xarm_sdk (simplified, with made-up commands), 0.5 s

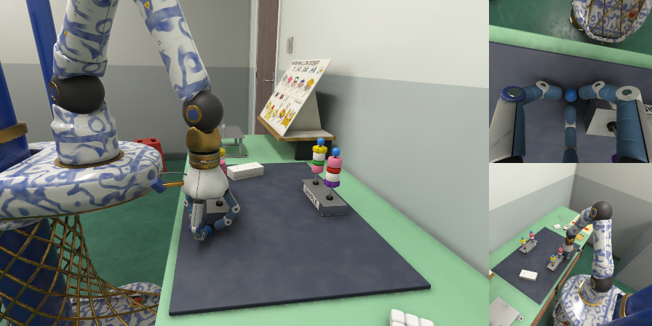R 356 -219 21, 0 0 -100, 35 94 0, 30, tips 0 -22 133, 20 11 133, -20 11 133. Base. Camera 361 -712 353, 14 93 -35, 99 -14 2
arm.set_servo_cartesian([355.9, -218.8, 20.8, 179.8, -0.1, 159.4])
arm.set_gripper_position(176)
arm.move_thumb(0.0, -22.5, 132.9)
arm.move_index(19.7, 11.1, 132.7)
arm.move_middle(-20.1, 11.5, 133.0)
base.move(0.0, 0.0, 0.0)

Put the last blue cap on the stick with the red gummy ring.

arm.set_servo_cartesian([356.1, -218.9, 16.9, 179.8, 0.0, 159.4])
arm.set_gripper_position(106)
arm.move_thumb(0.0, -15.5, 132.9)
arm.move_index(14.7, 9.1, 132.7)
arm.move_middle(-15.1, 8.5, 133.0)
base.move(0.0, -0.1, 0.0)
